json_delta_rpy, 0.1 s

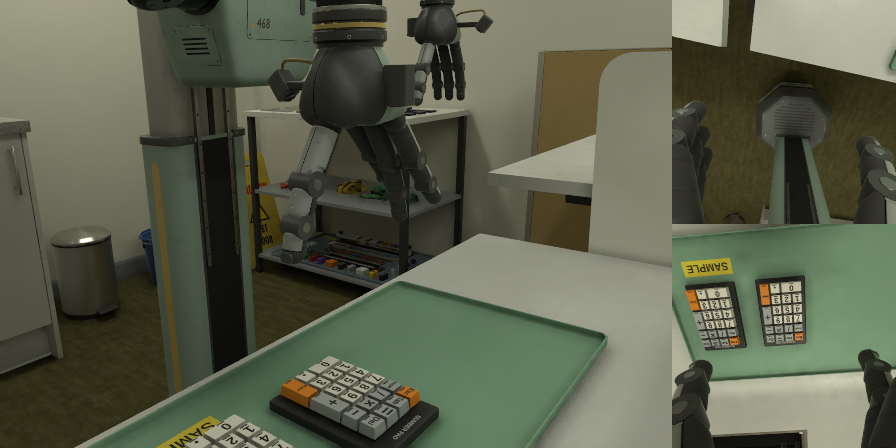R 560 -474 196, 1 0 -100, 13 99 0, 126, tips 0 -75 145, 23 102 129, 0 74 147, -23 100 132. L 399 96 276, 0 0 -100, 0 -100 0, 126, tips 0 76 145, 23 -74 147, 0 -74 147, -23 -74 147. Base. Camera 799 -882 327, -51 81 -27, 85 53 -2

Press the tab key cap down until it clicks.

{"done": true}
